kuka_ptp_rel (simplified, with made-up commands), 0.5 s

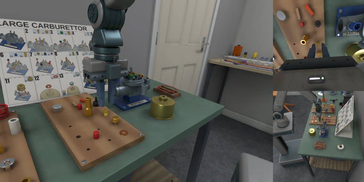R joints 4 26 -7 112 5 42 4, 515 -83 46, 0 0 -100, -31 -95 0, 21. Torso joints 483. Camera 236 237 243, 46 -81 -36, -85 -52 7

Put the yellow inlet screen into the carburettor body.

PTP_REL {A1 -0.12, A2 0.47, A3 0.09, A4 0.30, A5 0.09, A6 -0.76, A7 0.12}
